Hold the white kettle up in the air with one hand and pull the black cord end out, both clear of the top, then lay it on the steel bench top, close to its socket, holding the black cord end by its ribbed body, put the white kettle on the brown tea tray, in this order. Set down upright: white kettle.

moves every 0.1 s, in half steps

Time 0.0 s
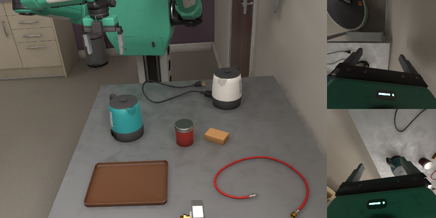C531 R436606524499600500598501481110e359565573 L589600593500600500598500481110e507545553

R499498502 L499498502
R507500504498498499500 L496502498497502501500
R520502505496492500493 L492510494493502501494
R536504509490486502500 L487518485488504501500
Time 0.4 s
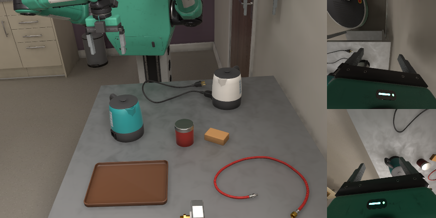C531 R439607524499600498599501485103e360565573 L588602591499600497598500480104e507544554

R553508510486482502493 L485526477483508503495
R571512510484476501500 L480536468479510506500
R581514511482470500493 L476542462475512506494
R589516510479468498500 L473546456472514507500
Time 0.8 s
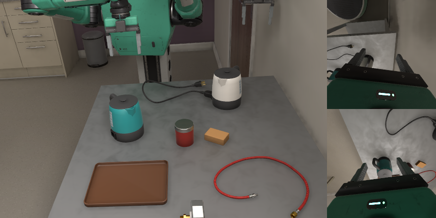C531 R456610526500599484600501505089e369565569 L584611583494598480596500471093e505542555

R588518512478468496493e549500486 L471544455471514508494e503480517
R588518512478468494500 L471542455471514510500
R588518512478468494493 L468540456471514510494
R588520512478468494500 L468540456471512510500
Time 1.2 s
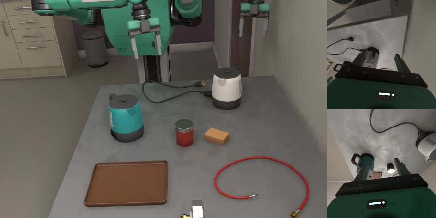C531 R476615527509595470596501529075e379565566 L577621573483591461592500461081e508538559

R587522509479468492493 L469536454471514510494
R587524509480468490500 L467532453471514513500
R586524511481468489493 L466528455473514514495
R583524512484470488500 L467528457473514514500
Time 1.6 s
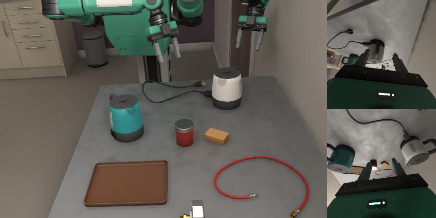C531 R496620529524589460586500551061e389569563 L570628562469578446587500451070e515536560

R581526511484470488496 L467534457473512514496
R573522509484472488500 L475542465479510512500e554508493
R563520508486474489500 L483546476487508509500e553516488
R547516508489480490500 L490540488493504505500
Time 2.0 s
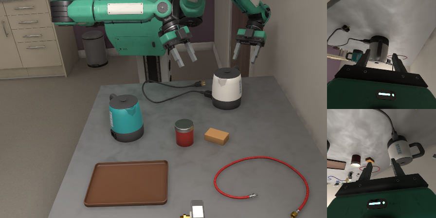C531 R511625530539582457574500568057e397576561 L565638554459567439583501445066e527537559

R530510506495488493500 L494530499
R513504504497494496500 L496516503498500499500
R504500502499498497497
R499498502499500497497
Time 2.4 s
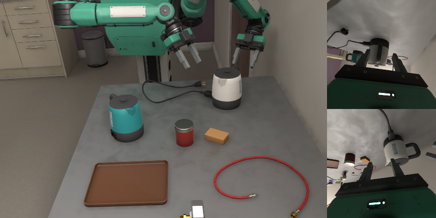C531 R515627531543580458571500571054e399578560 L565641554459567438583500445066e530540557

hold
R496498503500500500500
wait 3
R499498502
R498496504 L498496504
L497496505
R496496503
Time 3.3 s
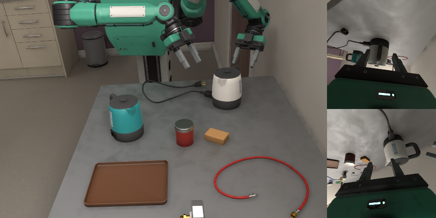C531 R515627531543580457571500571054e398578560 L565641554459567438583500445066e530539557

hold
hold
R498498504 L497498501
R494498504500498500500 L491496496504500495500
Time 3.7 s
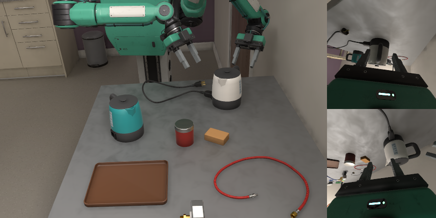C531 R514626531543580458571500571054e398578560 L564641554459567438584500445066e530539557

R490498502500496500500 L484496488510500494500
R484496501500494500500 L470504474512502493500
R482496500500494500500 L464518465513502491488
R480498499500494500500 L466536461
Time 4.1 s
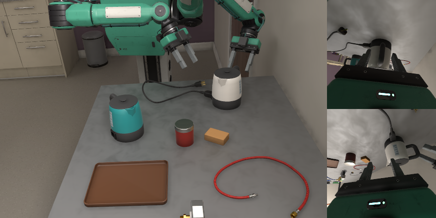C531 R511626530544580459568500574054e395578560 L558644548463575445583500444054e515541555

R479498501500492500500 L472548462503500499480
R483498503500492500500 L480544468
R486496502500494500500 L483534476500500500494
R488496503498494499500 L485524486
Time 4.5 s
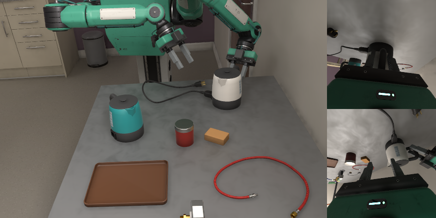C531 R508626530546580462564500577054e390579560 L553654541463575446583501444036e511548550

R490498502 L489516490
L495506496
hold
L499498502
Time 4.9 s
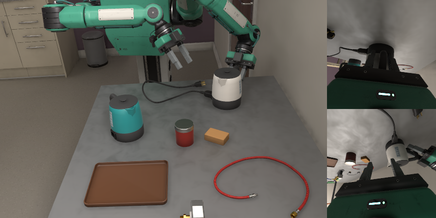C531 R507626530547580462563500578054e389580560 L552655539463575446583501444036e510550549

L499498502498500499464
hold
hold
L496498503
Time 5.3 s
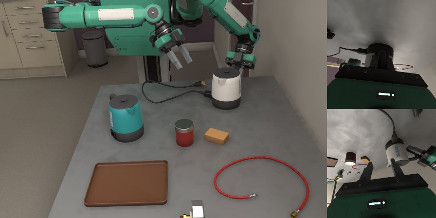C531 R507626530547580462563500578054e389580560 L552655539463575445583500444018e510550549

hold
hold
L499486502
L497474501
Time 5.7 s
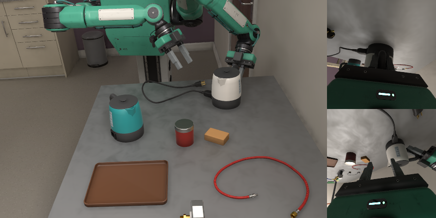C531 R507626530547580462563500578054e388580560 L553654539463576446583500444018e509549550

L495456497
L493442496497502501500e477464529
L488432488497504501500e468458538
L483430476496504503500
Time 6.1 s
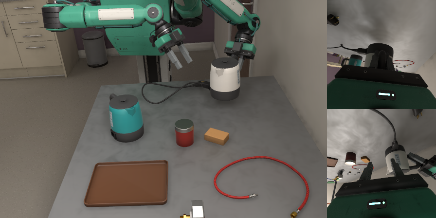C531 R507626530547580462563500578054e388580560 L551642537463576447582500442018e503542556

L476436466498506504500
L473444460498508504500
L473456460496508503500
L476468468496508503500
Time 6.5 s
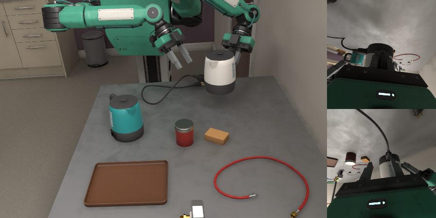C531 R507626530547580462563500578054e389580560 L545632528459576449578501438018e493538563

L483478476496506503500
R498496504 L487484485
L492490494
hold
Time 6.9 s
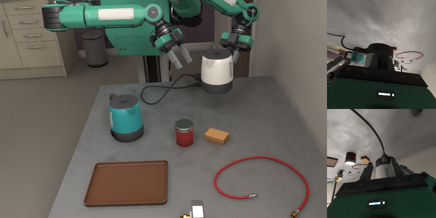C531 R507626530547580462563500578054e389580560 L543630525458576450577500436018e490538564

L498494504496502503500
hold
hold
hold
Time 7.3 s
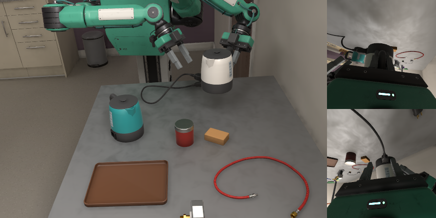C531 R507626530547580462563500578054e389580560 L543630525457575450577500436018e490538564

R512500499501500498500
R525506494
R537516487501502498500 L499496502
R544528483499502497493
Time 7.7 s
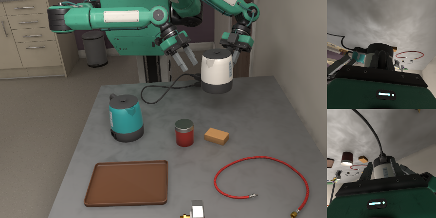C531 R513629527548579462563499577054e394582559 L543630525457575450577500436018e490538564

R537534484
R522532486501500498494
R514524489
R510518494
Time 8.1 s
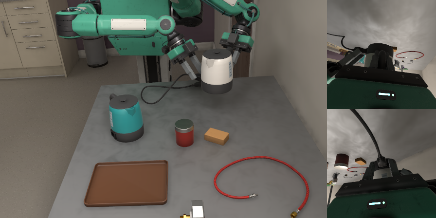C531 R519636524548579463563498577042e400587558 L543630525457575450577500436018e490538564

R505508498
hold
hold
R496496503498500499460
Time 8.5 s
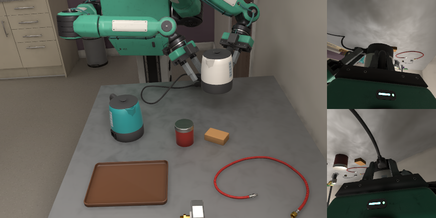C531 R519637524548579463563498577038e401587558 L543630525457575450577500436018e490538564

R496496503498500499460
R496498503500500500472
hold
hold
hold
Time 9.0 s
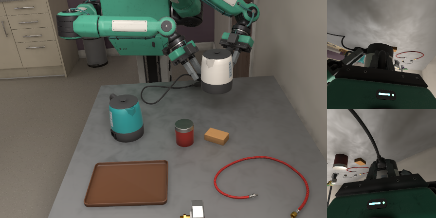C531 R519637524549579463563498577026e401587558 L543630525457575450577501436018e490538564

R492496507501506503500 L502494501
R488496512501510503500 L504494500
R482496518503516504500 L511494496
R475496523505518507500 L514494494496494500500
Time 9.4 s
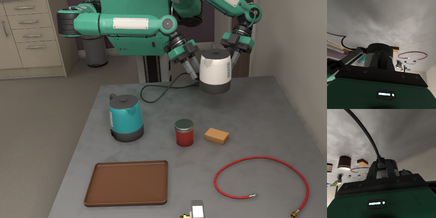C531 R518636526545580459569498572027e401586558 L542631525453575453573504432018e492538563

R469498527505516507500 L520492490
R464498529505512504500 L526492488
R469494523 L512492495
R480496517 L504494497
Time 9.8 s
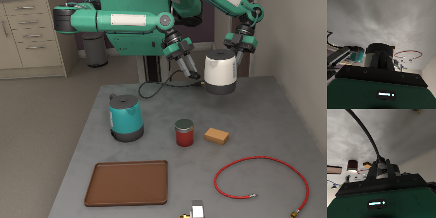C531 R512636530540582458574498567027e398582559 L546630522457575449577501436018e493538562

R490500511
hold
R498498504
L498494504
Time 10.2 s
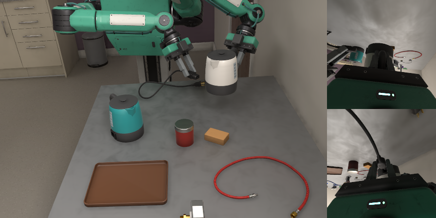C531 R512636531540582458574498567027e397582559 L546630522457575449577501436018e494538562

hold
hold
hold
hold
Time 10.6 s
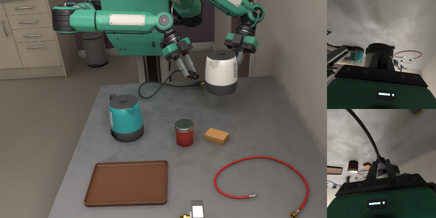C531 R512636531540582458574498567027e397582559 L546630522457575449577501436018e494538562

R505508504500498500500
R511522505498494499500
R515538505496492500500
R519548507496490500500
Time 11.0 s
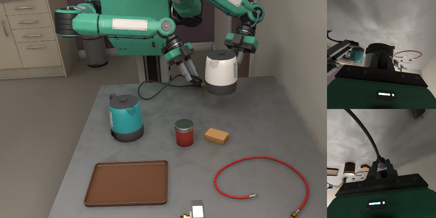C531 R515643531542581459571499571026e399585558 L546630522457575449577501436018e494538562

R521560508496490498500
R519566507496490498500
R511564505
R503554504
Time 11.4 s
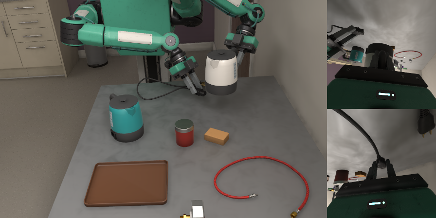C531 R518657532545580460567500575026e402594557 L546630522457575449577501436018e494538562

R498542504
R498530504
R498520504
R498514504501500498521
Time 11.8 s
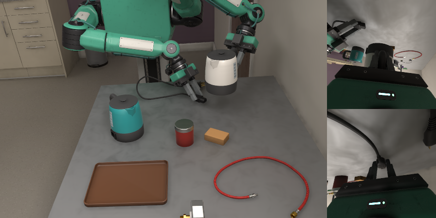C531 R518664532545580460567500575028e403598557 L546630522457575449577501436018e494538562

R497508501
hold
hold
hold
hold
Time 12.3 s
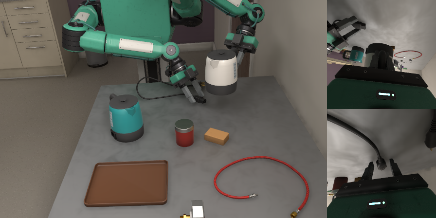C531 R518665532545580460567499575047e403599557 L546630522457575449577501436018e494538562

R491486509 L491494491497502501500
R480472517498500499504 L483492476497506501500
R466458524 L473488460497512501500e487506498
R453450528500500500503 L464486447497514501500e486510497
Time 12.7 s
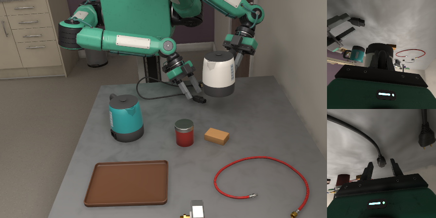C531 R514660535545579460567500574051e398596557 L543630517455575451574501432018e492539562

R440448531 L455486433497516501500e483514494
R431450531 L447486421497518501500e482516491
R425456530 L442484414497518501500e486520489
R422460527502500501505 L440484413496516503500e488522488
